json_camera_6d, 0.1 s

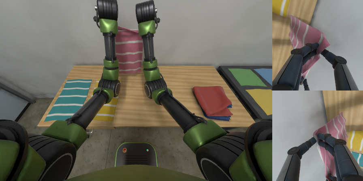R 42 -407 606, -5 -4 100, -18 98 3, 2, tips 0 -11 146, 12 8 147, -12 8 146. L -144 -403 585, -4 -4 100, -30 -95 -5, 0, tips 0 9 146, 12 -5 147, -12 -8 148. Base. Head 0 54. Camera 1534, 0 -58 -82
{"right": {"position": [0.042, -0.407, 0.606], "rotation": [0.982, 0.179, 0.054, -0.181, 0.983, 0.032], "gripper": 0.002, "thumb": [0.000, -0.011, 0.146], "index": [0.012, 0.008, 0.147], "middle": [-0.012, 0.008, 0.146]}, "left": {"position": [-0.144, -0.403, 0.585], "rotation": [-0.954, 0.299, -0.026, -0.297, -0.953, -0.054], "gripper": 0.000, "thumb": [0.000, 0.009, 0.146], "index": [0.012, -0.005, 0.147], "middle": [-0.012, -0.008, 0.148]}, "base": [0.000, 0.000, 0.000], "head": [0.001, 0.950]}

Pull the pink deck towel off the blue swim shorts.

{"right": {"position": [0.045, -0.407, 0.605], "rotation": [0.982, 0.180, 0.052, -0.182, 0.983, 0.034], "gripper": 0.000, "thumb": [0.000, 0.015, 0.132], "index": [0.012, -0.011, 0.137], "middle": [-0.012, -0.010, 0.138]}, "left": {"position": [-0.143, -0.403, 0.585], "rotation": [-0.954, 0.299, -0.031, -0.297, -0.953, -0.055], "gripper": 0.000, "thumb": [0.000, -0.018, 0.131], "index": [0.012, 0.015, 0.137], "middle": [-0.012, 0.013, 0.137]}, "base": [0.000, 0.000, 0.000], "head": [-0.002, 0.950]}
